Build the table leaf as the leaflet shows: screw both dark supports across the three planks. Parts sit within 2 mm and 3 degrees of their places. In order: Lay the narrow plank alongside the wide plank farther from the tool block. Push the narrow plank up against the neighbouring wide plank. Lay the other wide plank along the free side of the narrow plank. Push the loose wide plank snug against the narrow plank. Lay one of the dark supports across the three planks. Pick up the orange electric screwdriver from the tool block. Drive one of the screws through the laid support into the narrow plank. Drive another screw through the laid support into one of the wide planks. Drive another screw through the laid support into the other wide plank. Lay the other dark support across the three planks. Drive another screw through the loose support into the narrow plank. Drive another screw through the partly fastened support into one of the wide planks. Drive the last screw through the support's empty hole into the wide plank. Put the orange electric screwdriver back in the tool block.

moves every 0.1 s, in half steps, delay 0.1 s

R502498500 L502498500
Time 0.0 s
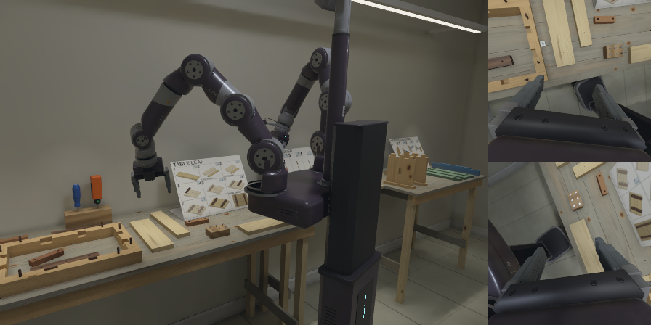C511 R527567599463591482466504594094e574465569 L420584532505592539597487518094e464481500

B501499496
B503495485
B507490471
B510485457
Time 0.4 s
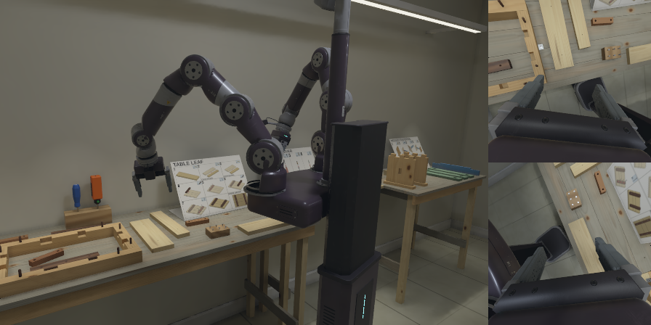C511 R529566601463591484469504595094e575465569 L420584537506592540598487515094e464481503

B512480445
B514477436
B515475430
B515475428
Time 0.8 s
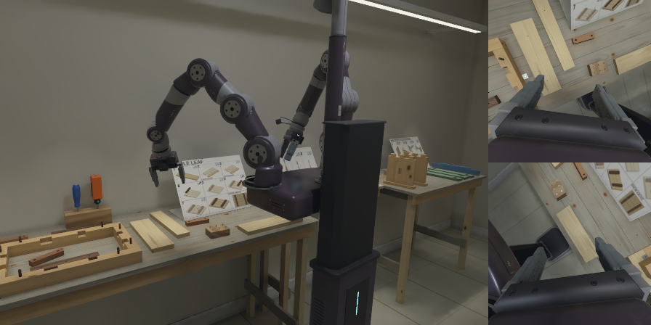C511 R547567616460591490486505599094e585465575 L429584572513592538599487498094e465481528

B515475429
B515476433
B513479440
B511483450
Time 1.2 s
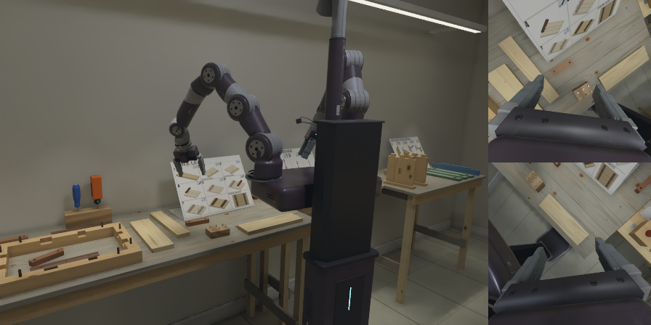C511 R571567628459591498506505600094e600465580 L446584609520592534597487478094e473481559

B509487462
R498498494 L498498494 B506492476
hold
hold
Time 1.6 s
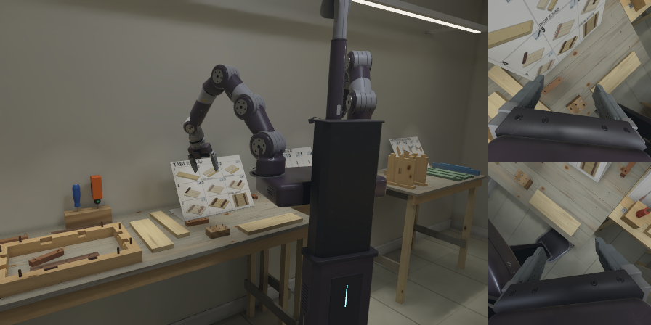C511 R584567632459591502516505599094e609465581 L458584626523592532594487468094e480481576

L496500496500500500483 B500500500
L492506496500496500500
L488514496500490502500
L476526490502480504500
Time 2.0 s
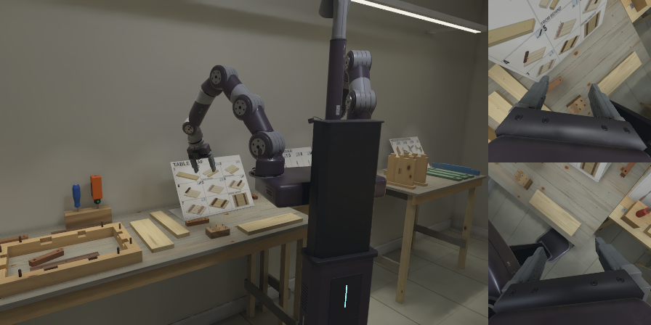C511 R583567631459591503516504599094e609465582 L456585625523592532595487470077e479481576

L462538483504474504500
L450548477504468506500
L444552475502462506500
L442554475502462508500
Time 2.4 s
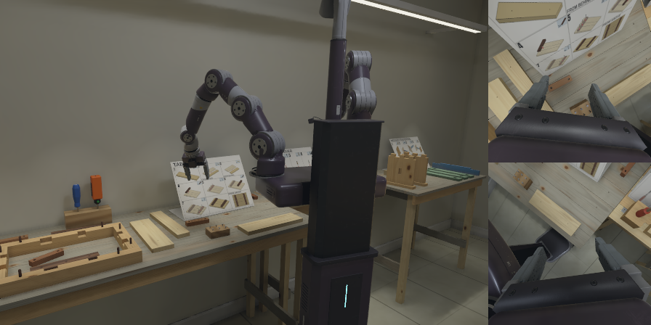C511 R583567631459591503516505599094e609465582 L447594622513592538599490490077e474485576

L442556475504462508500
L442556475504460508500
L443554473502460508500
L443554473502462508500
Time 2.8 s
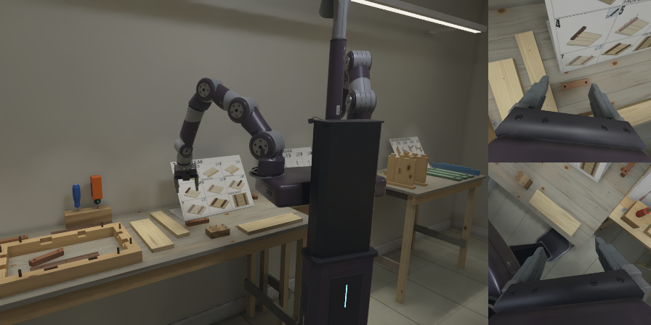C511 R583567631459591503516505599094e609465582 L434607617497591541598494519077e466494575

L443554473504462508500
L444554475502462508500
L446554477502464508500
L456556483502472508500
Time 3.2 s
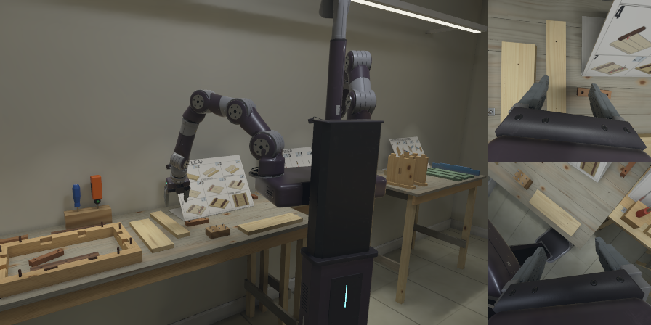C511 R583567631459591503516505599094e609465582 L422620611482590540589498545077e461505574

L466558489502478506500
L476554500
L486548506500494502500
L492536508
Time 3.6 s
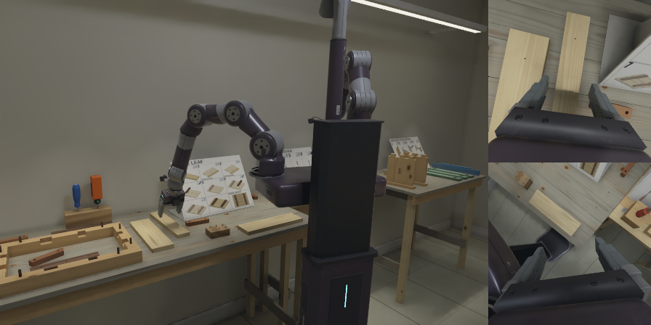C511 R583567631459591503516504599094e609465582 L415633610475589538582499557077e458518574

L496522506
hold
hold
L502496500
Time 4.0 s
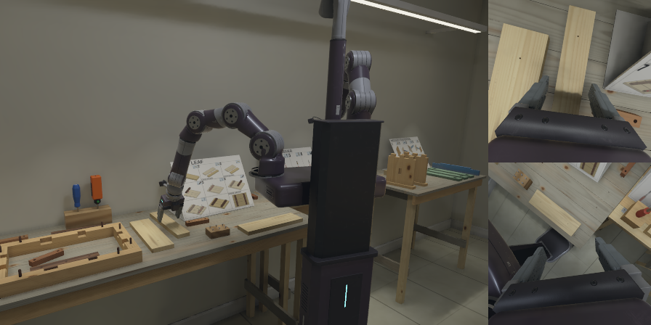C511 R583567631459591503516505599094e609465582 L414637611474589537582500557077e457524575

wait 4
L502496498
hold
L502496498
hold
hold
L502500500
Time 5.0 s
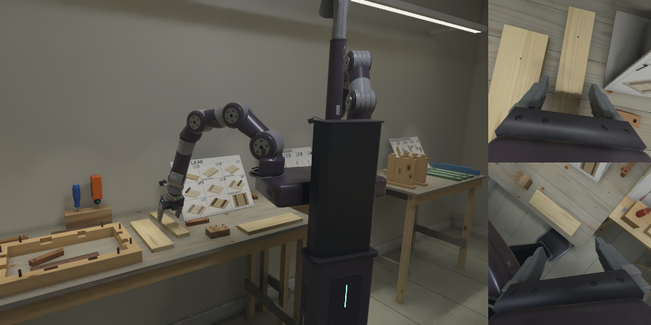C511 R583567631459591503516505599094e609465582 L414637611474589537582500557077e457524575

L502504502502500502500
L502506504
L500506504
L500506504
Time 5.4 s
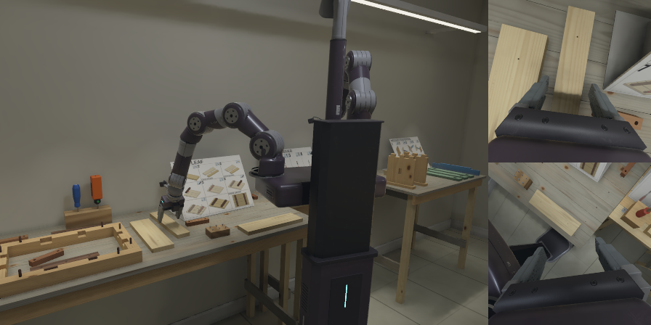C511 R583567631459591503516505599094e609465582 L414638611473588538582500557077e457525575

L500506504
L500506502
L502506500
L502506500
